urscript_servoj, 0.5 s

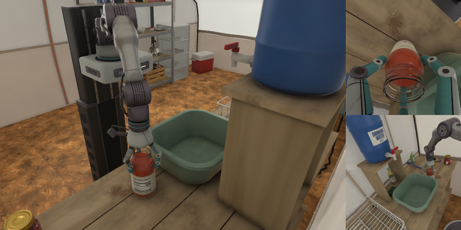R joints 27 69 74 36 -118, 464 -202 117, 1 0 -100, -2 100 0, 73, tips 0 -43 124, 37 21 123, -38 22 123. Torso joints 781. Camera 907 -547 589, -59 65 -48, 74 68 1
servoj([0.4642, 1.2108, 1.2858, 0.6355, -2.0537])
rq_move(100)
set_thumb([0.000, -0.043, 0.124])
set_index([0.037, 0.021, 0.123])
set_middle([-0.038, 0.022, 0.123])
set_torso([0.781])

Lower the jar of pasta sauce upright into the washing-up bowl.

servoj([0.4633, 1.2055, 1.2883, 0.6381, -2.0526])
rq_move(143)
set_thumb([0.000, -0.009, 0.113])
set_index([-0.006, -0.003, 0.101])
set_middle([0.005, -0.003, 0.102])
